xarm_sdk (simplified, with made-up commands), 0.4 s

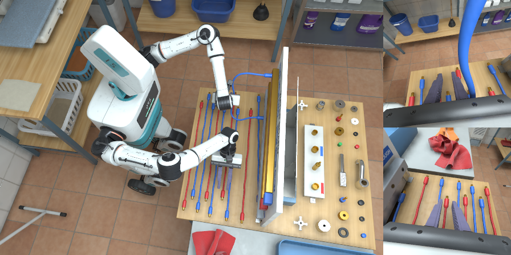R 541 -194 843, 9 -64 -76, -99 -14 0, 28. L 431 277 850, -10 64 -76, 99 15 -1, 28. Base. Camera 607 -512 2159, -20 38 -90, 95 31 -8
right.set_servo_cartesian([540.6, -193.5, 843.1, -179.8, -40.1, -82.2])
right.set_gripper_position(188)
left.set_servo_cartesian([431.0, 277.2, 849.7, -179.4, -40.2, 98.2])
left.set_gripper_position(183)
base.move(0.0, 0.0, 0.0)

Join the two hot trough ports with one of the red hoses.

right.set_servo_cartesian([540.8, -193.2, 843.2, -179.8, -40.1, -82.1])
left.set_servo_cartesian([470.0, 283.5, 842.7, -180.1, -39.8, 98.6])
left.set_gripper_position(184)
base.move(0.0, -0.1, 0.0)
